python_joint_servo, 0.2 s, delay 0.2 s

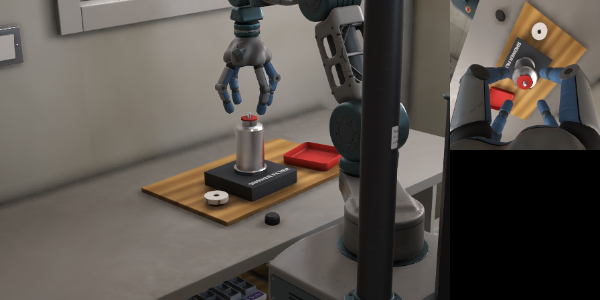R joints 39 -33 19 82 1 79 1, 595 -152 220, 0 0 -100, 99 -14 0, 83, tips 0 -51 157, 51 0 157, 0 51 158, -51 0 157. Torso joints 571. Base. Camera -704 939 702, 74 -58 -33, -62 -78 -3
arm.servo_j([0.683, -0.572, 0.334, 1.423, 0.012, 1.380, 0.020])
arm.gripper.move(0.083)
arm.move_thumb(0.000, -0.051, 0.157)
arm.move_index(0.051, 0.000, 0.157)
arm.move_middle(0.000, 0.051, 0.158)
arm.move_ring(-0.051, 0.000, 0.157)
torso.move(0.571)
base.move(0.000, 0.000, 0.000)

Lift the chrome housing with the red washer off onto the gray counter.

arm.servo_j([0.674, -0.559, 0.348, 1.525, 0.011, 1.266, 0.233])
arm.gripper.move(0.084)
arm.move_middle(0.000, 0.052, 0.157)
